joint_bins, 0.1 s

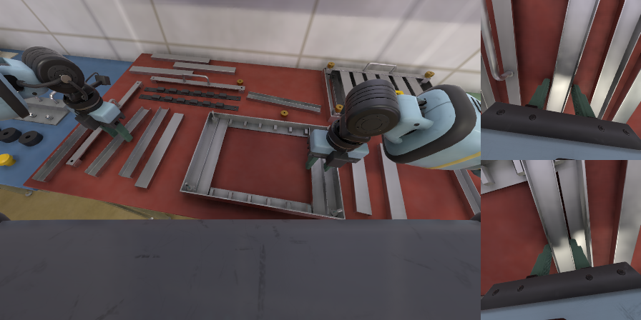R joints 95 52 -70 128 79 -99 82, 401 -217 20, 1 0 -100, -17 -99 0, 36. L joints 136 60 -120 99 -84 75 19, 511 378 19, 0 1 -100, -30 -95 -1, 43. Torso joints 383. Base. Head 0 60. Camera 190 0 418, 50 0 -87, 0 -100 0

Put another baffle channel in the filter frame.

128 128 128 128 128 128 128 63 128 128 128 128 128 128 128 101 128 128 128 128 128 128
